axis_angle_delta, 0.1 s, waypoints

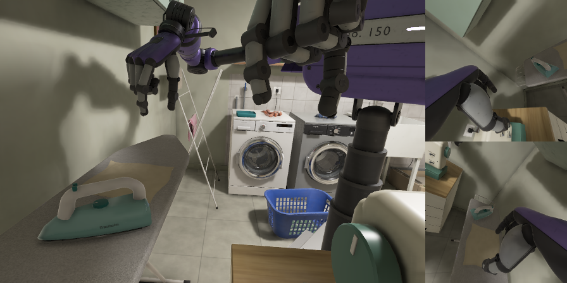R 633 -482 1011, 1 -2 -100, 95 30 1, 71, tips 27 13 218, 27 144 219, 11 76 130, -17 71 116, -37 69 104. L 722 39 1104, 23 14 -96, -94 30 -18, 70, tips 27 -13 218, 26 -143 219, 11 -76 130, -17 -70 116, -38 -69 104. Camera 1043 201 1132, -67 -68 -29, -72 69 4

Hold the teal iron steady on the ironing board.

right position: 4.3 5.2 -3.2; rotation: -0.02 -0.16 0.99 16.1; gripper: 4.2; thumb: 0.0 2.0 0.0; index: 0.0 -2.4 0.0; middle: 0.0 0.0 0.0; ring: 0.0 0.0 0.0; little: 0.0 0.0 0.0
left position: 0.1 -7.3 -4.3; rotation: 0.36 -0.54 -0.76 21.3; gripper: 4.1; thumb: 0.0 -2.0 0.0; index: 0.0 2.2 0.0; middle: 0.1 0.1 0.1; ring: 0.0 0.0 0.1; little: 0.0 0.0 0.0
